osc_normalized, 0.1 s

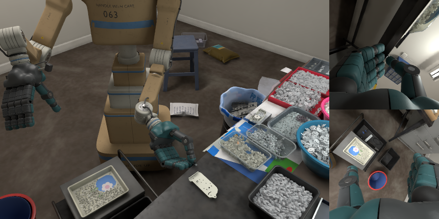R 643 -253 865, 43 22 -87, 89 -26 37, 156, tips 0 -96 181, 43 93 184, 14 93 184, -14 93 184, -43 93 184. L 750 276 722, 76 61 -23, -21 55 81, 3, tips 0 19 181, 43 -9 182, 14 -9 182, -14 -9 182, -43 -9 182. Camera 1357 188 1457, -78 1 -63, 1 100 0

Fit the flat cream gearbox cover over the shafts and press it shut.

[0.000, 0.000, 0.000, 0.000, 0.000, 0.000, -1.00, 0.000, 0.000, 0.000, 0.000, 0.000, 0.000, 0.000, 0.000, 0.000, 0.000, 0.000, 0.000, 0.000, 0.000, 0.000, -0.001, 0.009, -0.002, 0.000, 0.000, 0.000, 0.97, 0.000, 0.000, 0.000, 0.000, 0.000, 0.000, 0.000, 0.000, 0.000, 0.000, 0.000, 0.000, 0.000, 0.000, 0.000]
